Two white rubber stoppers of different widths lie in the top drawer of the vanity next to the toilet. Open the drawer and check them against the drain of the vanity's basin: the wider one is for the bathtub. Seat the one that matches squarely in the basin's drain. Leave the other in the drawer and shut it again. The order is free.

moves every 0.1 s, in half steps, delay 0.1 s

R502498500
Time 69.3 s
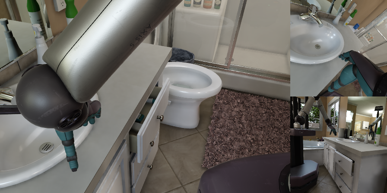C538 R467596333500600500488500599096t515488623i521606624m504606625r487607622l472604602e534481319

Rm500498500
Ri498500500m500481499r500489501l500498501
Ri496500500m500456485r500458494l502476507
Ri495500500m502445462r502437467l506446496
R502500498m502460457r503451448l507440468
Ri498500500m502484470l505463455
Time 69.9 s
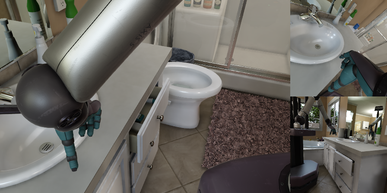C538 R467596333500600500488500599073t515488623i516604624m505547590r489543590l477549597e534481319

Rm501496487l501490465
Rm500499494l500500486
Rt500501500i500499500m500500496r500500495l500501494
R506500504500500502500t500512501i500489501m500500497
R515502513500502504500t500515501i500487501
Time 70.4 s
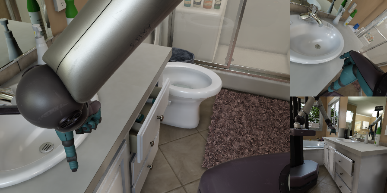C538 R467596333500600500488500599066t515492624i515601625m506544575r490540567l478539560e534481319

R534508532502504508500t500515501i500485501
R557514551501506512500t500513500i500486500
R580522572503508516500t500513500i500487500
R598526587503508518500t500513500i500488500
R607530594503510520500t500511500i500494500
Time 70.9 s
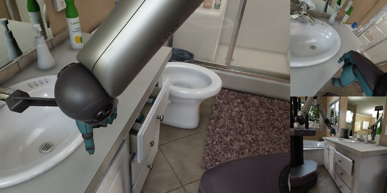C538 R477599343492600502492498600031t515514624i515578625m506543574r490540566l479539560e540479319

R611530598503510520500i500495500
R611530598501512522500t500502500i500496500
R613532598501512522500t500498500i500499500
R613532596501510522500t501510498i501489498m500500498r500500498l500500499
R613532596503510520500t500502500i500498500m500501500r500501500l501500500
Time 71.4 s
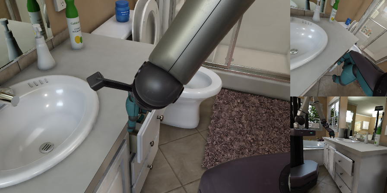C538 R498605362478598504499496600021t515521624i516571625m506543574r490540566l478539559e548477322

R613532596503510520500t500511498i500490498m500500499r500500499l500500499
R611534594503510522500t499496501i499504501m500500501r500500501l500500501
R611532596503510522500
R609532594503510524500
R609534596503510524500
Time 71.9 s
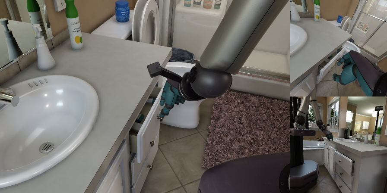C538 R519611381466594508507494600020t515522625i515571625m506544574r490540566l479539560e559481338

R607540596503512524500
R605552594505514528500i500501500
R599566589504516530500
R588586581504516536500e647626604
R572604572506518540500e645654600
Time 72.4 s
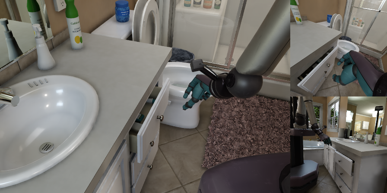C538 R538622399450586513517495598021t515521625i515572625m506544574r490540566l479539560e583496357

R555622557506520542500e635682593
R536634544508522544500
R518640529506522542500
R505636516506522540500
R498616506504518534500
